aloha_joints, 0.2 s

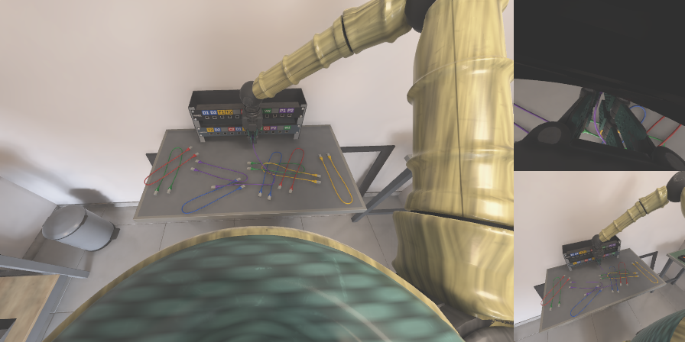R joints 120 16 42 102 -70 -48 71, 746 -15 85, 11 0 -99, -4 -100 -1, 11. Torso joints 734. Base. Head -3 54. Camera 123 -3 673, 59 -3 -81, -5 -100 0
[2.088, 0.279, 0.737, 1.780, -1.225, -0.834, 1.232, 0.10, 0.734, 0.000, 0.000, 0.000, -0.048, 0.940]

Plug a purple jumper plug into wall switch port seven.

[2.089, 0.278, 0.737, 1.779, -1.227, -0.832, 1.234, 0.00, 0.734, 0.000, 0.000, 0.000, -0.048, 0.939]
